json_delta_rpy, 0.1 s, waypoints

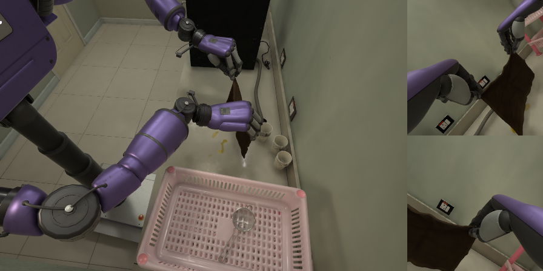R 916 246 284, 51 20 -83, 82 16 54, 0, tips 25 69 218, 36 91 221, 7 89 218, -22 88 213, -48 91 191. L 791 566 302, 54 -7 -84, -80 28 -54, 0, tips 24 -74 217, 41 -84 219, 10 -91 219, -18 -75 98, -39 -73 89. Camera 837 -336 1031, -13 54 -83, 98 21 -1

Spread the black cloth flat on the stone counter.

{"right": {"position": {"x": 4.4, "y": 0.5, "z": 2.5}, "rotation": {"roll": -1.4, "pitch": -0.3, "yaw": 0.6}, "thumb": {"thumb_x": 4.6, "thumb_y": 35.1, "thumb_z": -14.0}, "index": {"index_x": -1.4, "index_y": -22.5, "index_z": -9.0}, "middle": {"middle_x": 0.7, "middle_y": -5.7, "middle_z": -2.8}}, "left": {"position": {"x": 1.7, "y": 1.4, "z": -7.6}, "rotation": {"roll": 0.1, "pitch": 0.2, "yaw": 0.0}, "thumb": {"thumb_x": 5.8, "thumb_y": -33.5, "thumb_z": -13.7}, "index": {"index_x": -4.5, "index_y": 13.4, "index_z": -5.8}, "middle": {"middle_x": -0.6, "middle_y": 16.5, "middle_z": -8.6}, "ring": {"ring_x": -0.3, "ring_y": -0.1, "ring_z": 0.1}, "little": {"little_x": 1.1, "little_y": 0.5, "little_z": 0.3}}}
